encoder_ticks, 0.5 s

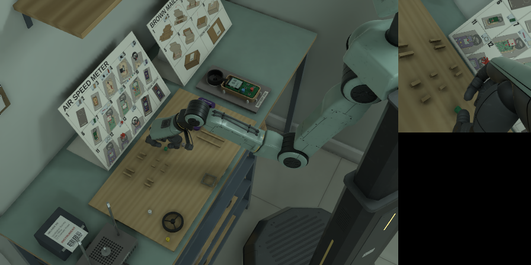R joints -48 13 101 -3 -76 -7, 468 429 810, 9 -8 -99, 61 79 0, 9, tips 22 37 129, 24 76 130, 8 52 89, -13 48 80. Torso joints 612. Base. Camera -490 780 2288, 52 -27 -81, -47 -88 -1
1504,2196,3192,2013,1180,1968,9,22,37,129,24,76,130,8,52,89,-13,48,80,612,0,0,2048

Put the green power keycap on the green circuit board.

1697,2226,3063,2446,1176,1917,9,22,37,129,24,76,130,8,52,89,-13,49,79,612,0,0,2048
